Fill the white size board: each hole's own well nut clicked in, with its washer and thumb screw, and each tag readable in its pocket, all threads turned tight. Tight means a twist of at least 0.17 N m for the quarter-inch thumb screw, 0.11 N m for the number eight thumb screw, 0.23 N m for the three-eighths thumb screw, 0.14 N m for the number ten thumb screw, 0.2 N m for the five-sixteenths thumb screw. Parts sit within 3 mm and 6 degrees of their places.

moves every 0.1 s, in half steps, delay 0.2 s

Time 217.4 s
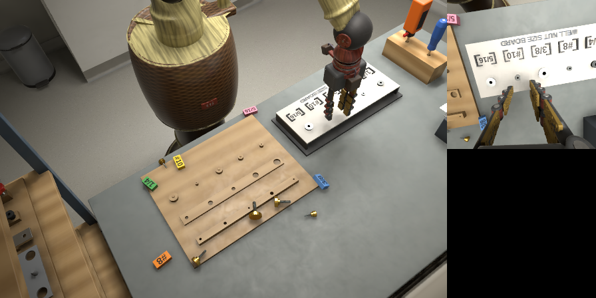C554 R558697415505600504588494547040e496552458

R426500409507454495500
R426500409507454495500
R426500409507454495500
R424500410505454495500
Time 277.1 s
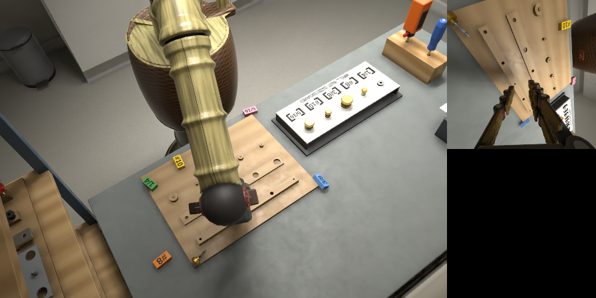C554 R488698347509590543478459589034e463581406

R419508421469454483500
R422508424469456487500
R434510434474462488500
R444512447478468492500
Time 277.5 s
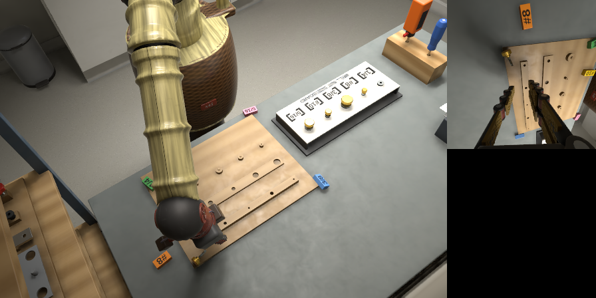C554 R471701330511595528447482583034e453583403

R461512460483476495500
R473510472487484496500
R488508488491492497500
R495506497
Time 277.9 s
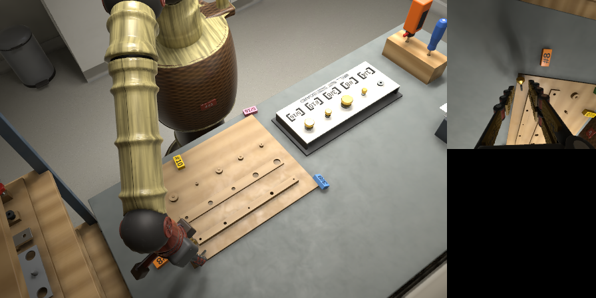C554 R459703318513598517428497570034e447586401

R500502502
Re504510485
hold
hold
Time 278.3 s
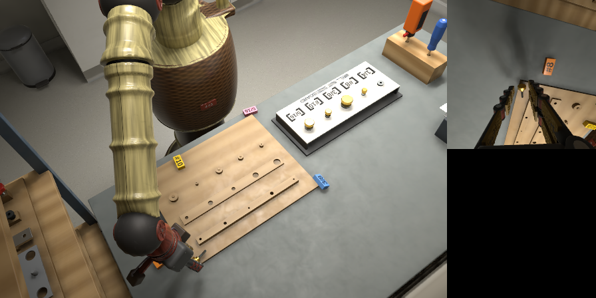C554 R457705316513598514426501567034e445587400

hold
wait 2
R505496503
hold
R505496505
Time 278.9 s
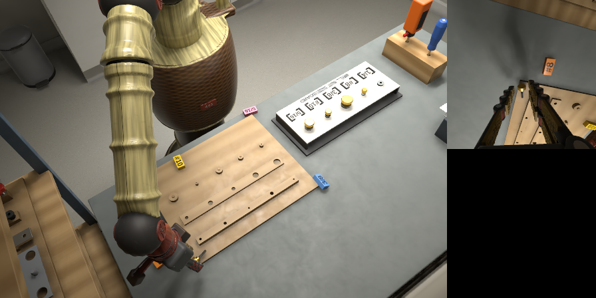C554 R457706316513598514426501567034e445587400

hold
hold
R500494502
hold
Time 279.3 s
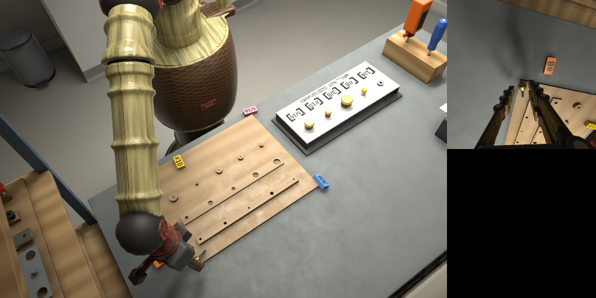C554 R458706316513598514426501567034e446587400

hold
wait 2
R501502504500498500500
R499506504
R499512504
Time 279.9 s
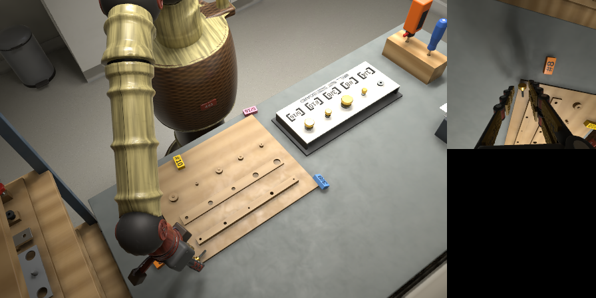C554 R458705316513598514426501567034e446587400

R498514502500500502500
R499518504
R500516502
R500512502
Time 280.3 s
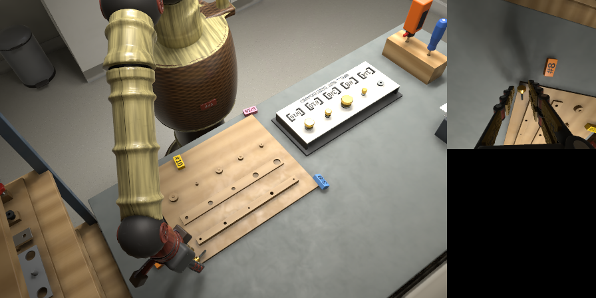C554 R458709316513598514425500566034e446588399

R500506502
R501502504
hold
R501496504500500500466
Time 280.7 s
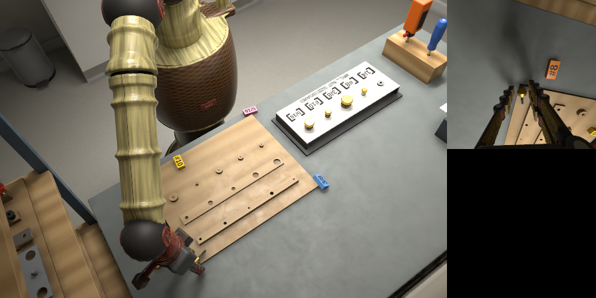C554 R457712316512598514425500566034e446591398

R501496504
hold
hold
hold
hold
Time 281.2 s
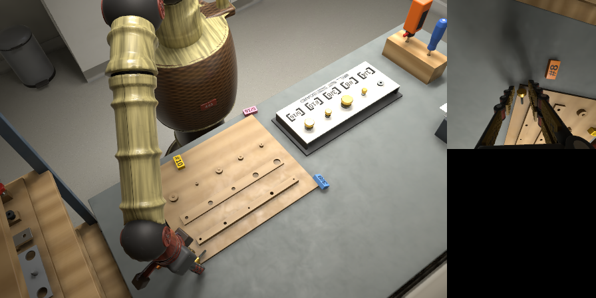C554 R457712316513598514425500566030e446591398

hold
hold
hold
hold
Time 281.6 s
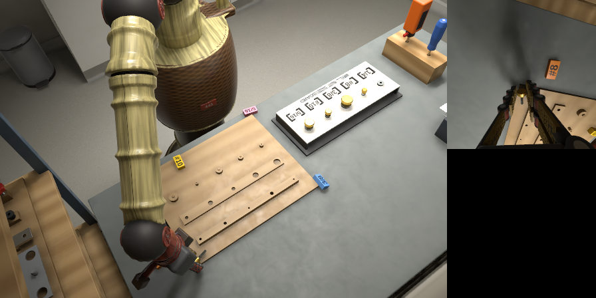C554 R457712316512598514425500566022e446591398

R501492504
R501486504
R500480502
R501476504
R505474507498498502500
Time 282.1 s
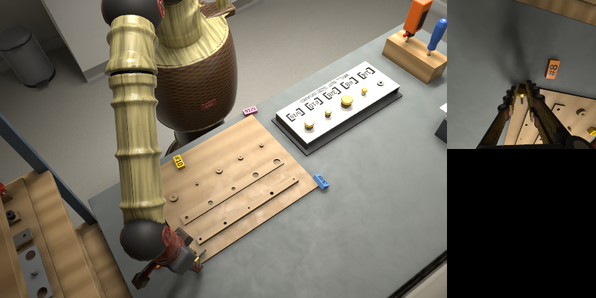C554 R457711317513598514425500566022e446590399

R515472516496496503500
R527474528493494505500
R539476540491492508500
R554478554488490510500
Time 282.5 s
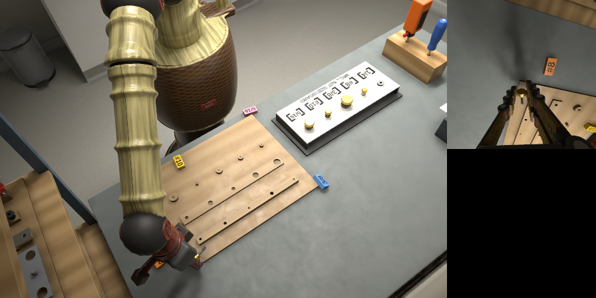C554 R459707317511598513424500565022e447586401

R564480564484486513500
R574482575482484515500
R581480579480482516500
R583482583480482514500
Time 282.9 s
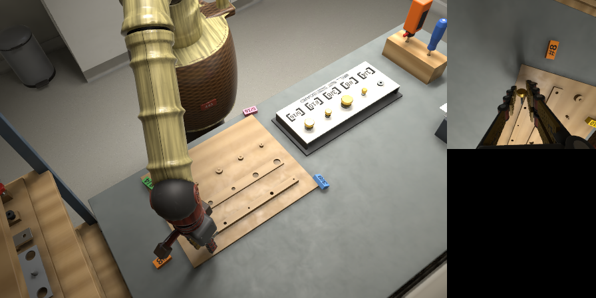C554 R468703327504600505420501560022e454574410

R583482583478482514500
R581484581478484514500
R583482581478484512500
R583484581479482510500
